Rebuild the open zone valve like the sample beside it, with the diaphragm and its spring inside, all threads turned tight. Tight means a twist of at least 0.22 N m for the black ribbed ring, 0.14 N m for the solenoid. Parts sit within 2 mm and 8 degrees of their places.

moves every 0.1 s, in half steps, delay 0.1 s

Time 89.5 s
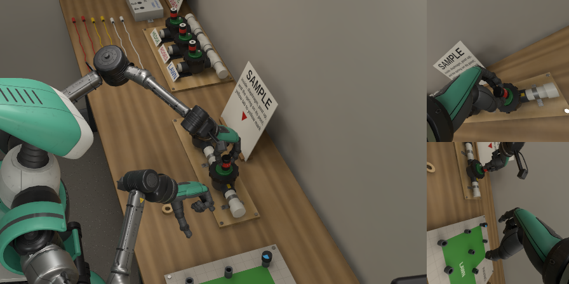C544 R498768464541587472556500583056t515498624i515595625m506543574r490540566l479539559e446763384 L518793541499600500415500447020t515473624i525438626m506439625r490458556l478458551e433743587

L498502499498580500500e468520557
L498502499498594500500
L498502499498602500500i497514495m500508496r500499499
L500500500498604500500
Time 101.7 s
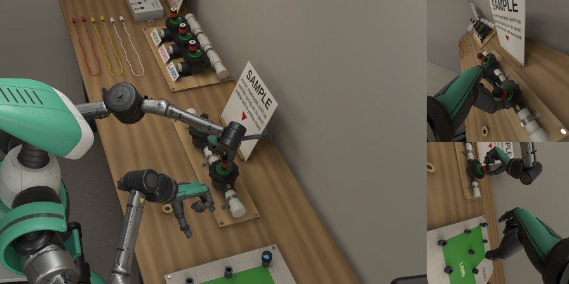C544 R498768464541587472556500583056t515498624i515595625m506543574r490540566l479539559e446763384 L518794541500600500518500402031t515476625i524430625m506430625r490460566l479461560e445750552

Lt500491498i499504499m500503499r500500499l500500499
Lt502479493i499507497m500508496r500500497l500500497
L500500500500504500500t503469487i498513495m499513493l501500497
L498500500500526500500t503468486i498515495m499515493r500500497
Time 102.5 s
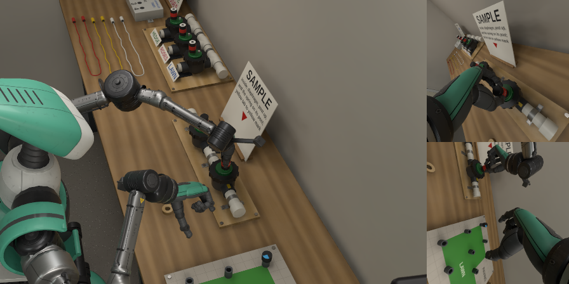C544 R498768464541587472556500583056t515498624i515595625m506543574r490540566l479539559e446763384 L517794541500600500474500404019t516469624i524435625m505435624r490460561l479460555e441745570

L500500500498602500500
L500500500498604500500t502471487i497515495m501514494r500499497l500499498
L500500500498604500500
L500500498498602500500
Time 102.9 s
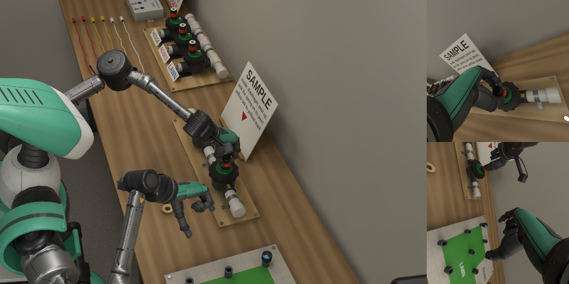C544 R498768464541587472556500583056t515498624i515595625m506543574r490540566l479539559e446763384 L517794541500600500415500447019t516469623i524435625m506435624r490460558l479460552e433746589

L500500498498602500500t502470487r499499499l500499499e464528562
L500500498498604500500
L500498498498604500500
L500498500498602500500r500498499
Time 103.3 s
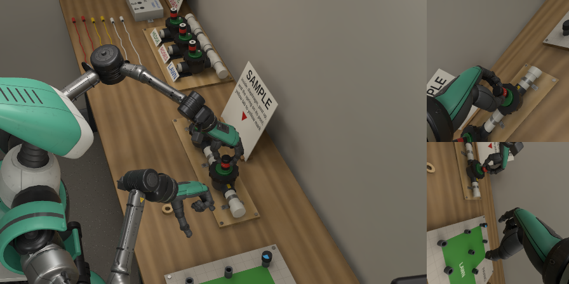C544 R498767464541587472556500583056t515498624i515595625m506543574r490540566l479539559e446763384 L517794541499600501402499520019t516470623i523435625m506435624r490459557l478459551e427754600

L500498498498602500500
L500498498500604500500
L501498498500604498500e544526452
L501496498500604500500
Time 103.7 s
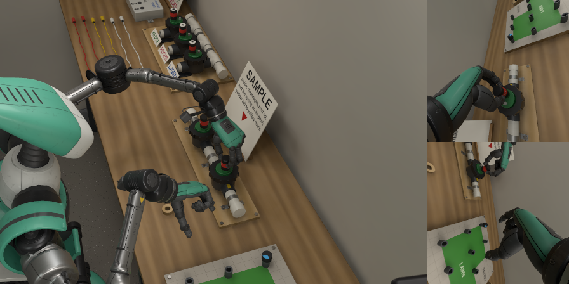C544 R498768464541587472556500583056t515498624i515595625m506543574r490540566l479539559e446763384 L517794541499600501442499581019t516470623i523435625m507435624r490457556l478459551e433763595

L500496498500602500500
L500496498500588500500
L500496498500570500500
L499496496502544500500
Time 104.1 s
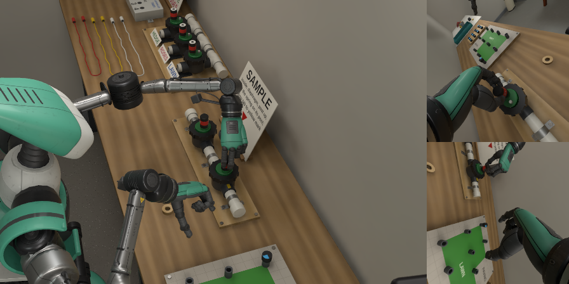C544 R498768464541587472556500583056t515498624i515595625m506543574r490540566l479539559e446763384 L518794541500600500505500600019t516470623i523435625m507435624r490457556l478459551e444762575

L497496497
hold
hold
Lt500475490i498512496m499511495
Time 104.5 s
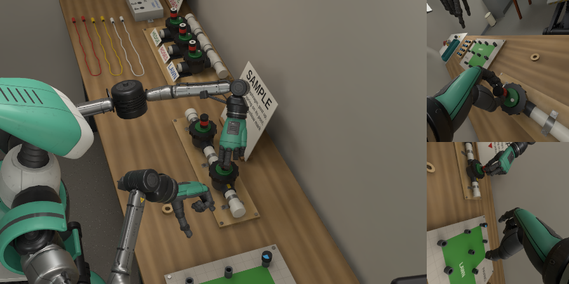C544 R498768464541587472556500583056t515498624i515595625m506543574r490540566l479539559e446763384 L518794541500600500518500598020t516470623i523435625m507436624r490457556l478459551e445761570

Lt500489497i499505499m500505498
Lt500501500i500499500m500499500
L500496498502496500500
L500496500502476500500t500501500i500498500m500498500e485498549
L498498500502454500500t500500499i500497500m500497500
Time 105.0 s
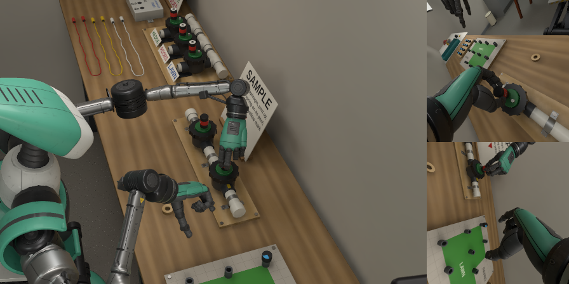C544 R498768464541587472556500583056t515498624i515595625m506543574r490540566l479539559e446762384 L518794541500600500512500599025t516474624i523434625m506434624r490457556l478459551e444761574

L496500501500430502500t500503499i500495500m500495500
L496502501500410500500t500506500i500494501m500494501r500501502l501502503e441502607
L498500500500398500500t499506501r500502506l500502505
L498500500500394500500t499503501r500501504
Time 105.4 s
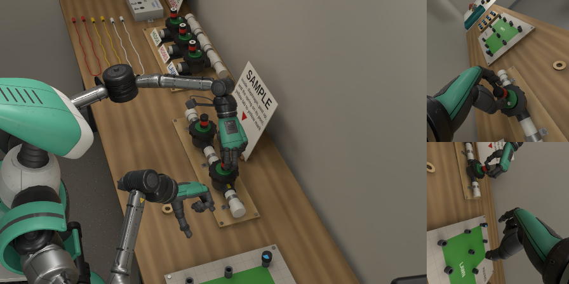C544 R498768464541587472556500583056t515498624i515595625m506543574r490540566l479539559e446763384 L517794541499600501453499588036t516479624i523428626m506428625r490458559l479460554e433761594

L500498500500396498500m500499500r500503504e456456541
L498498500501398498500m500499500r500502504l501500502
L498498499502398500500
L500500500500396500500l501500502
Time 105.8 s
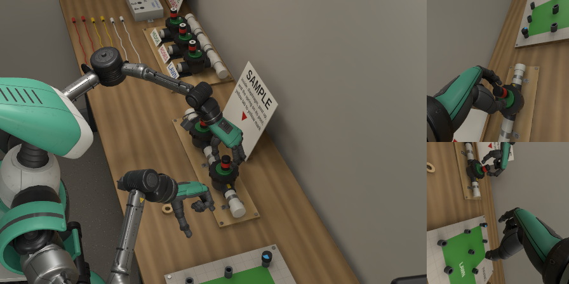C544 R498767464541587472556500583056t515498624i515595625m506543574r490540566l479539559e446762384 L517794541499600501405499532038t515480624i523427626m506427625r490461564l479461557e427751599

L502500500500394498500r500499501l500500502e515452459
L502500500502394500500r500499501
L500498500502394500500r500499501
L500496502502394500500e540474418
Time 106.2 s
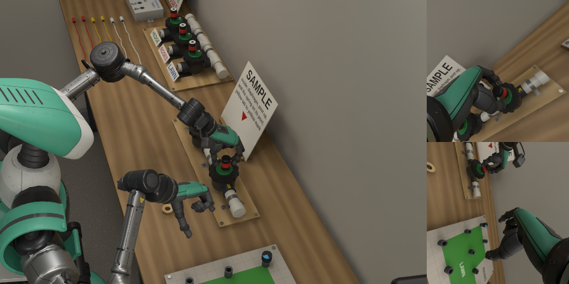C544 R498768464541587472556500583056t515498624i515595625m506543574r490540566l479539559e446763384 L517794541500600499414500449038t515480624i523427626m506427625r490460565l478461559e431743589

L500498502502394500500r500500501
L500496500502394501500
L500500498502394501500e546514392
L499498496502394501500
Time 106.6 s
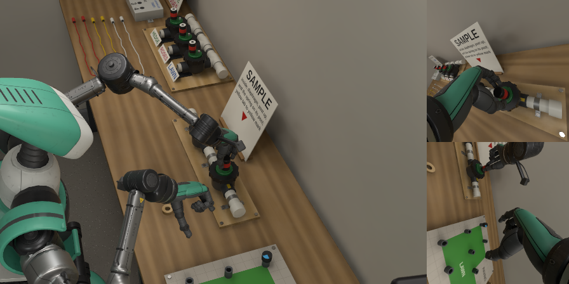C544 R498768464541587472556500583056t515498624i515595625m506543574r490540566l479539559e446762384 L518794541501600500464500407038t515480624i523427626m506427625r490460566l478461559e440743570

L499498496502404501500e539554396
L497502497500418502500e526548401
L496504501500446502500
L498496499500476500500e501504461
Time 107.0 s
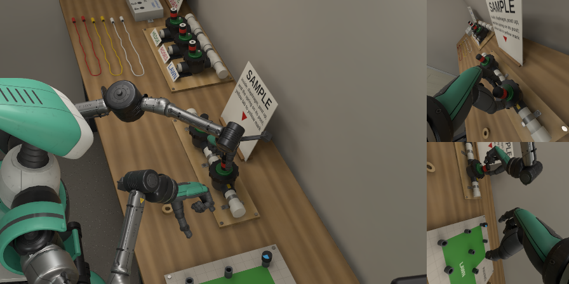C544 R498768464541587472556500583056t515498624i515595625m506543574r490540566l479539559e446763384 L518794541500600501522501402038t515480624i523427626m506427625r490460566l478461559e446751550

hold
hold
Lt500499500i500502500
Lt500494500i500507500m500506500
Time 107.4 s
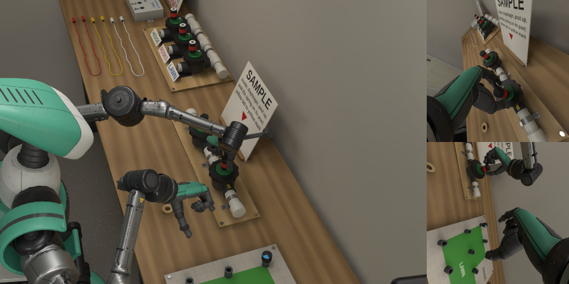C544 R498767464541587472556500583056t515498624i515595625m506543574r490540566l479539559e446763384 L517794541500600500524500403038t515480624i523427626m506427625r490460566l478461559e445750549

Lt500488500i500512500m500512500
Lt500489500i500507500m500511500
Lt500496500i500505500m500505500
Lt500493498i500506498m500503498
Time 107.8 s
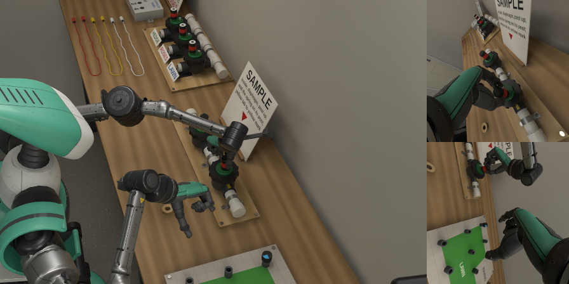C544 R498768464541587472556500583056t515498624i515595625m506543574r490540566l479539559e446763384 L517794541500600500524500403022t515473625i524436626m507436626r490460566l478461559e445750549

L500500500500504500500t502480493i499512496m499509496r500500497l501500498
L500502500500528500500t503470488i498516494m499513494e496490544
L500500500500556500500t503473490i497514495m499512495r500500497l501500497
L499500502500582500500t502473490i497515495m500513495r500500497
L499500502498598500500t502474491m500512495r500500497l501500498
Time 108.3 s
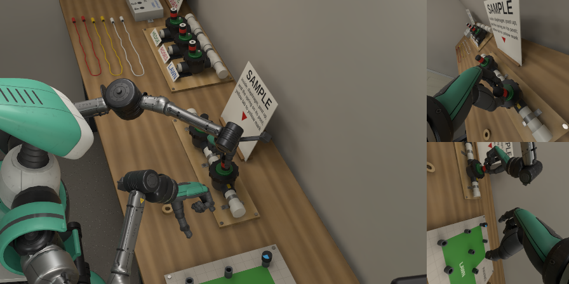C544 R498768464541587472556500583056t515498624i515595625m506543574r490540566l479539559e446763384 L518794541500600501497501400020t515471624i524437626m506436625r490460563l479461556e443746562

L498500500498604500500t502475491r500500497l500500498
L498500500498606500500t502476492i498514496m499511496r500500497l500500498
L498502500499606502500t502477492i498513496m499510496l500500498
L498502500499606502500t501479493m499509496r500499498l500499498
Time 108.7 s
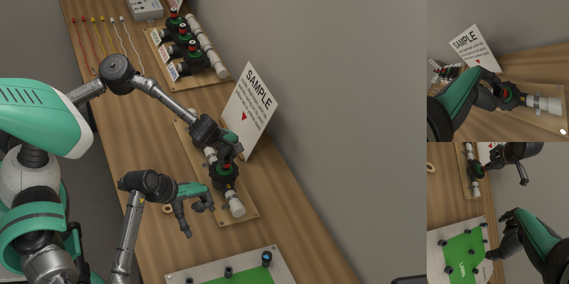C544 R498768464541587472556500583056t515498624i515595625m506543574r490540566l479539559e446763384 L518794541500600501429500430020t516471624i524437626m506437625r490460559l479461554e435744584

L498502499498606500500t501480494i497512496r500499498
L498502499498606500500t501481494l500499499e461532569
L498502500498608500500i498512496m500508497r499499499l500499499
L498502499498606500500
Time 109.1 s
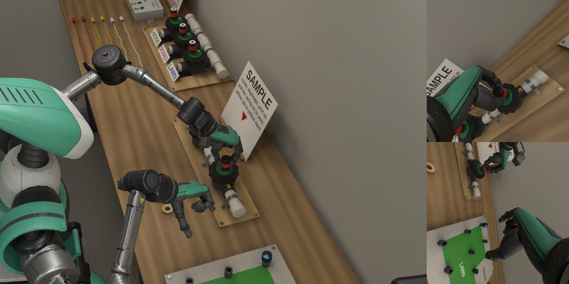C544 R498768464541587472556500583056t515498624i515595625m506543574r490540566l479539559e446763384 L518794541500600501400500500020t516471624i523436626m506436625r490459557l479459552e428751598

L498500500497604503500t501480494i498513496m500509497r500499499l500499499
L500500500499602502500
L500500498498604500500e533538474
L500500500498606500500t502479493m500509496r499498499
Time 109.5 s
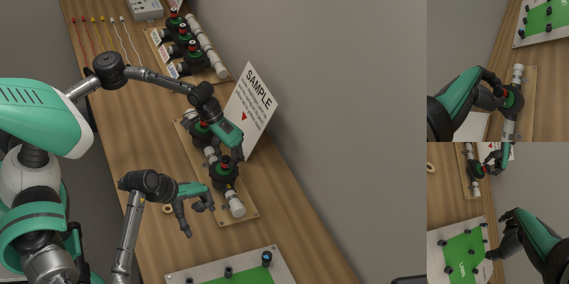C544 R498768464541587472556500583056t515498624i515595625m506543574r490540566l479539559e446763384 L517794541500600501434499575020t515472625i523437626m506437625r490458556l478458551e430761598

L500500500498606500500
L500498500498602500500
L500498498500584500500e552486401
L500498498500562500500
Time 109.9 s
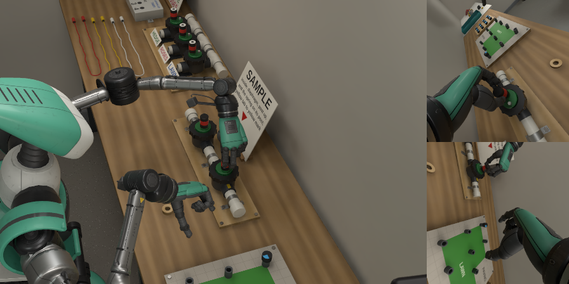C544 R498768464541587472556500583056t515498624i515595625m506543574r490540566l479539559e446763384 L518794541500600500493500600020t516472624i523437626m506437625r490457556l478458551e442763581

L500498500502548500500
L500498500502530500500
L500498500502512500500
hold
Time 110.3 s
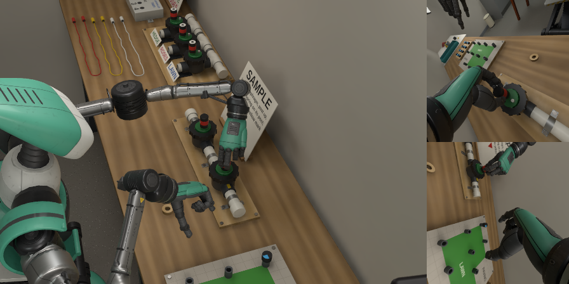C544 R498768464541587472556500583056t515498624i515595625m506543574r490540566l479539559e446763384 L517794541500600500522500597020t516472624i523437626m506437625r489457556l478458551e446760566

hold
hold
Lt500478493m500508497
L500496500
hold
